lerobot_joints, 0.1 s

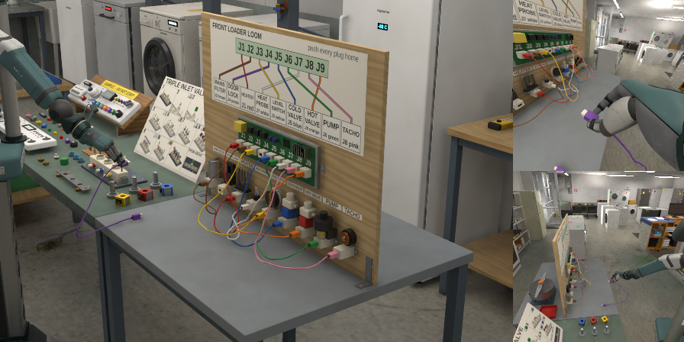R joints -56 20 116 -8 46, 366 521 228, -15 55 -82, 93 36 8, 4, tips 15 34 124, 16 62 125, 7 45 63. Torso joints 668. Base. Camera 2690 438 995, -92 20 -33, 22 98 -1
{"j1.pos": -56.3, "j2.pos": 19.8, "j3.pos": 115.7, "j4.pos": -8.0, "j5.pos": 45.6, "grip.pos": 4, "thumb_x.pos": 15.4, "thumb_y.pos": 33.8, "thumb_z.pos": 124.3, "index_x.pos": 15.7, "index_y.pos": 61.6, "index_z.pos": 125.3, "middle_x.pos": 6.6, "middle_y.pos": 44.6, "middle_z.pos": 63.0, "t1.pos": 668.5, "forward.pos": 0.0, "left.pos": 0.0, "turn_left.pos": 0.0}

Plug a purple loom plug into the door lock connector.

{"j1.pos": -56.1, "j2.pos": 26.9, "j3.pos": 109.7, "j4.pos": -3.4, "j5.pos": 39.9, "grip.pos": 0, "thumb_x.pos": 17.4, "thumb_y.pos": 48.7, "thumb_z.pos": 119.4, "index_x.pos": 17.9, "index_y.pos": 46.4, "index_z.pos": 120.3, "middle_x.pos": 6.5, "middle_y.pos": 44.7, "middle_z.pos": 63.0, "t1.pos": 668.4, "forward.pos": -0.1, "left.pos": 0.0, "turn_left.pos": 0.0}
